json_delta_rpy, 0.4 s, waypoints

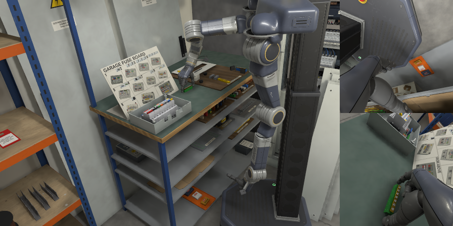R 462 -317 877, 0 0 -100, 55 84 0, 58, tips 15 -3 124, 15 96 125, 7 43 74, -10 40 66, -22 39 59. L 171 92 513, 73 -58 -38, 49 6 87, 96, tips 15 12 123, 21 -106 124, 4 -106 125, -13 -107 122, -28 -104 102. Base. Camera 162 1231 1616, 23 -84 -50, -97 -21 -10

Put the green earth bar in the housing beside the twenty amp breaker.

{"right": {"position": {"x": 0.2, "y": 0.0, "z": 0.1}, "grip": 0.47, "thumb": {"thumb_x": 0.1, "thumb_y": 10.2, "thumb_z": 0.1}, "index": {"index_x": 0.0, "index_y": -8.9, "index_z": 0.0}, "middle": {"middle_x": 0.0, "middle_y": 0.0, "middle_z": 0.1}, "ring": {"ring_x": 0.0, "ring_y": 0.0, "ring_z": 0.1}, "little": {"little_x": 0.2, "little_y": 0.0, "little_z": 0.0}}, "left": {"position": {"x": -0.2, "y": -0.2, "z": 0.0}}}
